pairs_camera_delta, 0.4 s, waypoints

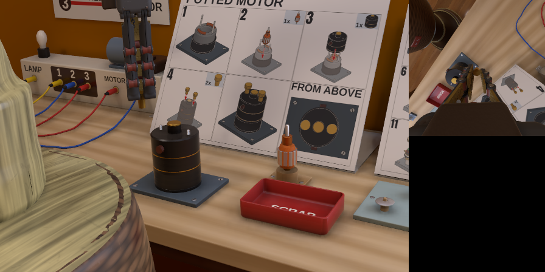R -105 -83 947, 5 94 34, -20 -33 92, 18. Camera 411, -5 -93 -36

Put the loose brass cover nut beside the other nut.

position x=-13 y=+60 z=+49 rotation rx=+3.0 ry=+48.4 rz=+18.3 grip=-4
